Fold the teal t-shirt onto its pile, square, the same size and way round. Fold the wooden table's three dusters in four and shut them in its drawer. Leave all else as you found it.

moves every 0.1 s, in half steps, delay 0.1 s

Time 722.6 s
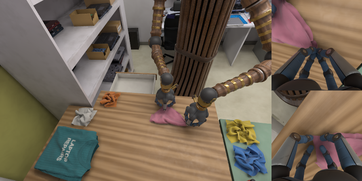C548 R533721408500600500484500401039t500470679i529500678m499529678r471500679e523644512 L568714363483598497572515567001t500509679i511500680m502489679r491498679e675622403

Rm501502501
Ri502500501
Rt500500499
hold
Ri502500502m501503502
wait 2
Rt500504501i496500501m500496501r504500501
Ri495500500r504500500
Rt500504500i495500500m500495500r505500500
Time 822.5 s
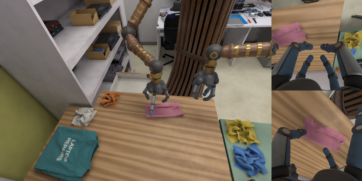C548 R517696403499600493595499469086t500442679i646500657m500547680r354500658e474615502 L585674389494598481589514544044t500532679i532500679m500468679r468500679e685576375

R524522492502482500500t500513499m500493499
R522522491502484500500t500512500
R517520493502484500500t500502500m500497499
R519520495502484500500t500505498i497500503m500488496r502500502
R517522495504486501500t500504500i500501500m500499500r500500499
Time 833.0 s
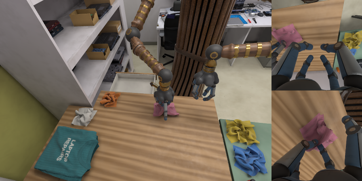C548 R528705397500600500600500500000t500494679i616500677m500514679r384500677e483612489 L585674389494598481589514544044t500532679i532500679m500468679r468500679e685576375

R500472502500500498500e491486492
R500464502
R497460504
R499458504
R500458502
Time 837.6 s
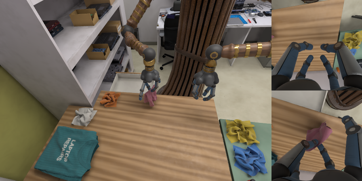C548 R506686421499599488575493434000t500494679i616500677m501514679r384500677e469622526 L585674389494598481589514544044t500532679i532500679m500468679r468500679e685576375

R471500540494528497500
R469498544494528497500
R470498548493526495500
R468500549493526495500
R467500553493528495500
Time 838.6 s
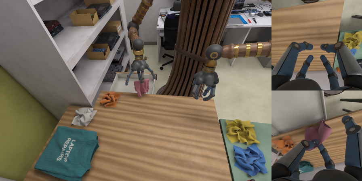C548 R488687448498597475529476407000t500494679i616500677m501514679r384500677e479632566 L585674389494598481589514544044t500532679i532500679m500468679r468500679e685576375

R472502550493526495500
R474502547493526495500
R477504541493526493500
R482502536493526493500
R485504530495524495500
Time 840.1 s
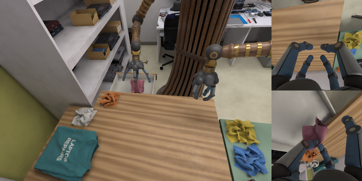C548 R479704464492591460483459411000t500494679i616500677m501514679r384500677e490630596 L584674389494598481589514544044t500532679i532500679m500468679r468500679e685576375

R501550504496500501500
R501528504
R502508502498500500500
hold
hold
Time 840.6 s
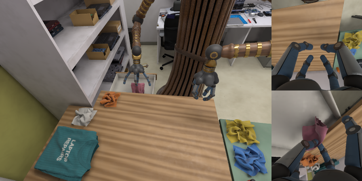C548 R479713464491590457483456412000t500494679i616500677m501514679r384500677e491629596 L584674389494598481589514544044t500532679i532500679m500468679r468500679e685576375

hold
hold
hold
hold
hold
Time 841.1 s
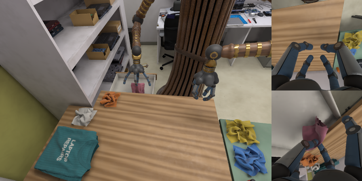C548 R479712464491590457483456412000t500494679i616500677m501514679r384500677e491629597 L584674389494598481589514544044t500532679i532500679m500468679r468500679e685576375

hold
hold
hold
hold
hold
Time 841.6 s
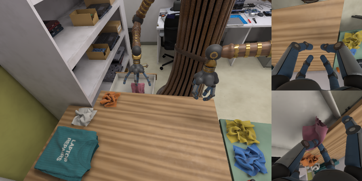C548 R479712464491590457483456412000t500494679i616500677m501514679r384500677e491629596 L584674389494598481589514544044t500532679i532500679m500468679r468500679e685576375

hold
hold
hold
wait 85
R498500488
R495500471
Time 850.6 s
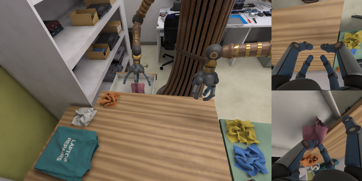C548 R479712464491590457483456412000t500494679i616500677m501514679r384500677e491629596 L584674389494598481589514544044t500532679i532500679m500468679r468500679e685576375

R495502469500498498500
R496504475
R500510488
R502518502
R502526514
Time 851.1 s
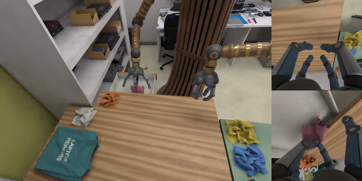C548 R478714457493590457483457411000t500494679i616500677m501514679r384500677e490632590 L584674389494598481589514544044t500532679i532500679m500468679r468500679e685576375

R504530525
R505524533
R506516537
R508512540
R506514539e508492528
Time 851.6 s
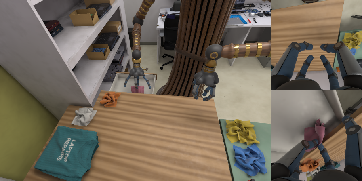C548 R479721463492590457483456412000t500494679i616500677m501514679r384500677e491631594 L584674389494598481589514544044t500532679i532500679m500468679r468500679e685576375

R506516537502500500500e504492523
R507516534e484484514
R505516529504500499500e468476507
R504518527e477482504
R504516525502500498500
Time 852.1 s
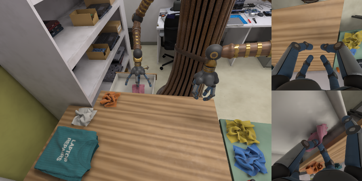C548 R481725473492591459483458411000t500494679i616500677m501514679r384500677e489627600 L585674389494598481589514544044t500532679i532500679m500468679r468500679e685576375

R505512521502500498500
R504506513
hold
hold
hold
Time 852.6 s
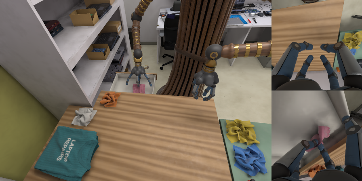C548 R481728477493591460483460410000t500494679i616500677m501514679r384500677e488625602 L585674389494598481589514544044t500532679i532500679m500468679r468500679e685576375

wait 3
R502500500
hold
hold
R500498502
R500500502
R502506511
R505516519502500500500
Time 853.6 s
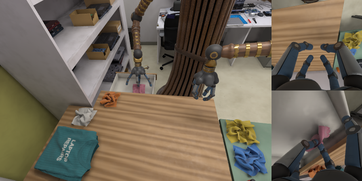C548 R481729477493591460483460410000t500494679i616500677m501514679r384500677e488625601 L584674389494598481589514544044t500532679i532500679m500468679r468500679e685576375

R504522525
R504526527504500501500
R504530527
R502532523504500501500
R503532521504500501500
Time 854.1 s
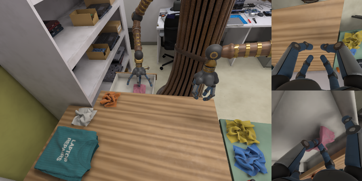C548 R482736483493593463483462409000t500494679i616500677m501514679r384500677e489625603 L584674389494598481589514544044t500532679i532500679m500468679r468500679e685576375

R503532517504500499500
R504530513504500499500
R502524511
R501514508502500500500
hold
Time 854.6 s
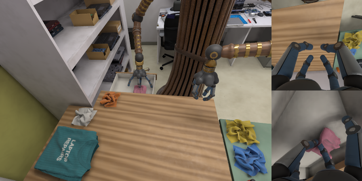C548 R483744487493594466483465408000t500494679i616500677m501514679r384500677e490626602 L584674389494598481589514544044t500532679i532500679m500468679r468500679e685576375

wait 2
Ri497500500r503500501
Ri495500501r505500501
Ri495500502
Ri493500502r505500501
Rr506500501
Rr506500501
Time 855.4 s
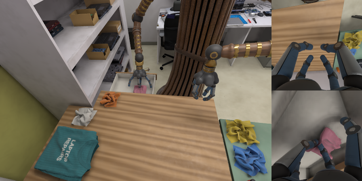C548 R483744487493594466483466408000t500494679i609500679m501514679r390500678e490627601 L584674389494598481589514544044t500532679i532500679m500468679r468500679e685576375

Ri496500500r506500501
Ri496500500r506500501
Ri496500500r506500501
Ri495500500r505500501
Ri495500500r505500500
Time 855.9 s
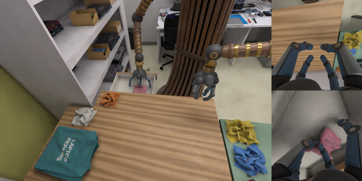C548 R483744487493594466483466408000t500494679i602500679m501514679r400500680e490627601 L584674389494598481589514544044t500532679i532500679m500468679r468500679e685576375

Ri495500500r504500500
Rt500506495i495500500r504500500
Rt500493501i495500500r504500500
Rt500493501i495500500r504500500
Rt500493500i495500500r504500500
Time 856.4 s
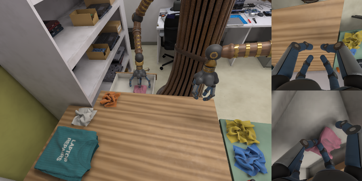C548 R483744487493594466483466408000t500488681i594500680m501508676r406500680e490627601 L584674389494598481589514544044t500532679i532500679m500468679r468500679e685576375

Rt500493500i495500500r504500499
Rt500493499i495500500r504500499
Rt500492499i496500499r504500499
Rt500492499r503500500
Rt500492499
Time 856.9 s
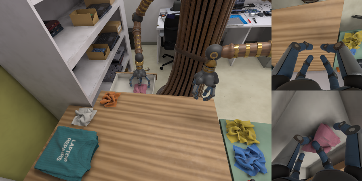C548 R483744487493594466483466408000t500475681i586500679m501488663r413500679e490626601 L585674389494598481589514544044t500532679i532500679m500468679r468500679e685576375

Rt500492499
R502502502t500492498
Rt500492498
Rt500491498
Rt500491501
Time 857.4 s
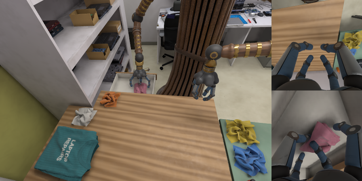C548 R483744487493594466483466408000t500466677i585500679m500482657r415500679e490627601 L584674389494598481589514544044t500532679i532500679m500468679r468500679e685576375

Rt500494504
Rt500503503
Rt500506503
Rt500507502
Rt500507502
